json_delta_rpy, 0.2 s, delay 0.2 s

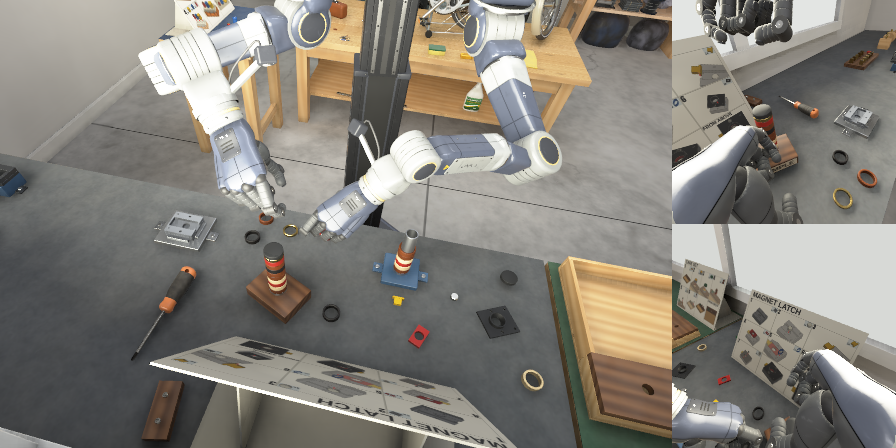R 541 -196 278, -7 51 -86, 99 14 0, 26, tips 16 19 107, 16 75 108, 6 43 74, -10 41 66, -21 39 59. L 461 -148 135, -33 -39 -86, -77 64 1, 26, tips 17 -18 106, 16 -75 108, 6 -43 74, -10 -40 66, -21 -39 60. Base. Camera 953 -118 703, -65 1 -76, -4 100 5

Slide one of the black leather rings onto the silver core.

{"right": {"position": {"x": 0.0, "y": -0.5, "z": 0.4}, "rotation": {"roll": 0.1, "pitch": 0.1, "yaw": -0.3}}, "left": {"position": {"x": -15.2, "y": -44.8, "z": -10.3}, "rotation": {"roll": 0.3, "pitch": -0.3, "yaw": -3.3}, "grip": 0.26}}
